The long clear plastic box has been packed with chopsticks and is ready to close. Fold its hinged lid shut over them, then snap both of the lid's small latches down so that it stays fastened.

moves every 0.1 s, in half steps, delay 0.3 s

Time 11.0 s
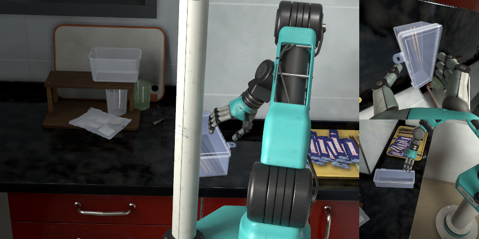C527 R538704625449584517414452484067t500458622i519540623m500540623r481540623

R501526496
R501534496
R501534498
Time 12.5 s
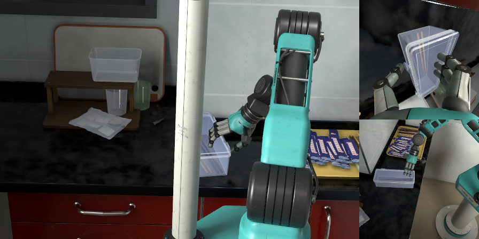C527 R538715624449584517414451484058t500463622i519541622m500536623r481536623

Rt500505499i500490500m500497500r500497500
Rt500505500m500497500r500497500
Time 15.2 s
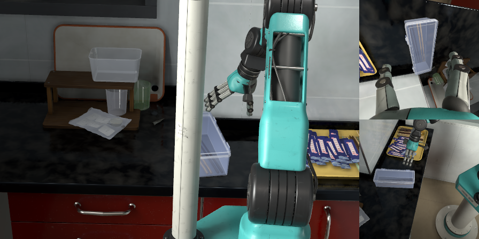C527 R541685625470593521405474483106t500436622i519563623m500562623r481562623

hold
hold
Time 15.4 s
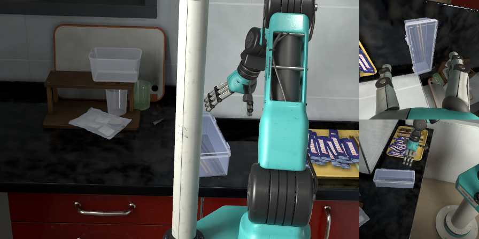C527 R541685625470593521405474483106t500436622i519563623m500562623r481562623

done
